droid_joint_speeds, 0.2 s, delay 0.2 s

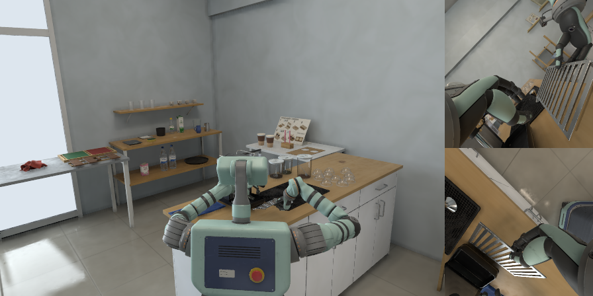R joints 69 58 -30 107 -135 94 -16, 625 -150 111, 72 64 -28, -20 -19 -96, 0, tips 14 33 104, 20 43 104, 6 44 104. L joints 78 34 -37 83 78 -43 9, 684 -33 129, 37 -49 -79, -48 63 -62, 27, tips 13 -19 105, 20 -59 105, 6 -59 106. Torso joints 137. Base. Camera -875 -77 784, 96 13 -24, 13 -99 -3

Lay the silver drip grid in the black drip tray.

[-0.01, 0.01, 0.02, 0.02, -0.01, -0.01, 0.01, 1.00, 0.000, 0.000, 0.000, 0.000, 0.000, 0.000, 0.000, 0.000, 0.000, 0.00, 0.00, 0.00, 0.00, 0.00, 0.00, 0.00, 0.66, 0.000, 0.000, 0.000, 0.000, 0.000, 0.000, 0.000, 0.000, 0.000, 0.000, 0.000, 0.000, 0.00]
